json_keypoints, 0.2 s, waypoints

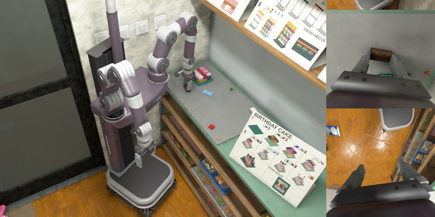R 326 -254 965, 0 0 -100, 0 100 0, 94. L 107 435 859, 0 0 -100, -82 57 0, 57. Base. Camera 977 -924 2231, -44 56 -70, 79 61 -2
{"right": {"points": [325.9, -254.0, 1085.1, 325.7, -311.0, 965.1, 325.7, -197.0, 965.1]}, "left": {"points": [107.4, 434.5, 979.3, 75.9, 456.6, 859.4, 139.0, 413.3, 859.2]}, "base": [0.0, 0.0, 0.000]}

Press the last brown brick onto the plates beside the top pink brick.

{"right": {"points": [325.7, -253.9, 1085.3, 325.5, -310.8, 965.3, 325.5, -196.8, 965.4]}, "left": {"points": [107.3, 434.4, 977.4, 80.3, 453.3, 857.5, 134.3, 416.4, 857.4]}}
